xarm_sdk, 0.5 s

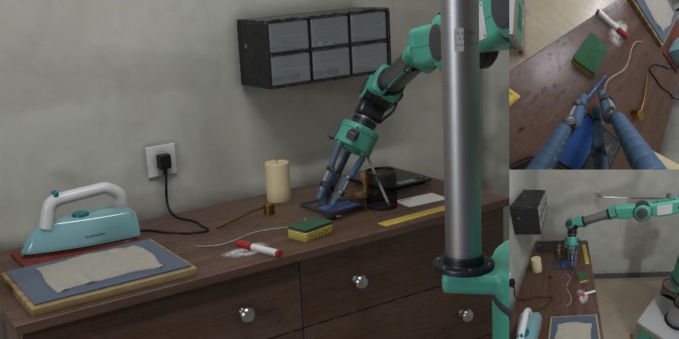R 757 574 60, -40 41 -82, -57 59 57, 27. Camera -1256 156 631, 93 28 -23, 27 -96 -7
arm.set_servo_cartesian([757.5, 574.3, 59.9, 145.0, 0.0, -136.3])
arm.set_gripper_position(181)

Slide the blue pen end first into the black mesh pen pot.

arm.set_servo_cartesian([751.0, 579.4, 23.6, 145.0, 0.1, -135.8])
